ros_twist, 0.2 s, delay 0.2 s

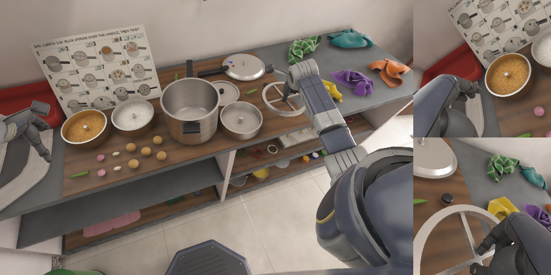R 584 -514 99, 1 -1 -100, 73 -69 1, 4, tips 15 33 124, 16 59 125, 7 44 64, -10 41 57, -22 41 52. L 519 307 232, 0 0 -100, -98 -20 0, 96, tips 15 12 123, 21 -106 124, 4 -106 125, -13 -107 122, -28 -104 102. Base. Head -17 56. Camera 102 -22 691, 54 -17 -83, -30 -95 0

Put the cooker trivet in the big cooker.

right_twist: {linear: {x: 0.000, y: 0.008, z: 0.005}, angular: {x: 0.00, y: 0.00, z: 0.00}}
right_gripper: {position: 0.000}
right_thumb: {thumb_x: 0.000, thumb_y: 0.000, thumb_z: 0.000}
right_index: {index_x: 0.000, index_y: 0.000, index_z: 0.000}
right_middle: {middle_x: 0.000, middle_y: 0.000, middle_z: 0.000}
right_ring: {ring_x: 0.000, ring_y: 0.000, ring_z: 0.000}
right_little: {little_x: 0.000, little_y: 0.000, little_z: 0.000}
left_twist: {linear: {x: 0.000, y: 0.000, z: 0.000}, angular: {x: 0.00, y: 0.00, z: 0.00}}
left_gripper: {position: 0.096}
left_thumb: {thumb_x: 0.000, thumb_y: 0.000, thumb_z: 0.000}
left_index: {index_x: 0.000, index_y: 0.000, index_z: 0.000}
left_middle: {middle_x: 0.000, middle_y: 0.000, middle_z: 0.000}
left_ring: {ring_x: 0.000, ring_y: 0.000, ring_z: 0.000}
left_little: {little_x: 0.000, little_y: 0.000, little_z: 0.000}
cmd_vel: {linear: {x: 0.000, y: 0.000}, angular: {z: 0.00}}
head: {pan: 0.00, tilt: 0.00}
